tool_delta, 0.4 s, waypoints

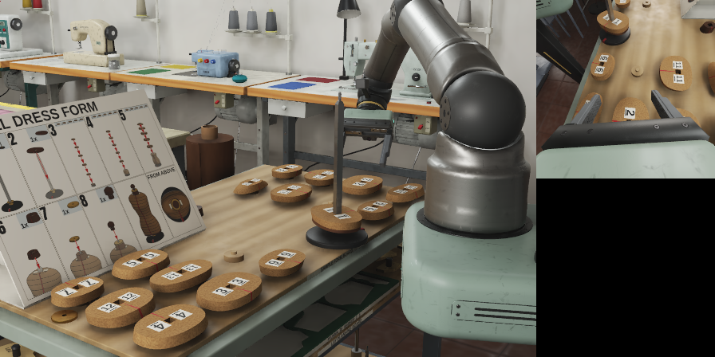R 201 397 1542, -24 71 -66, -93 2 37, 91. Base. Camera 492, 0 27 96, 100 1 0

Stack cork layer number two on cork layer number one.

R456499468485501512500 B500500500
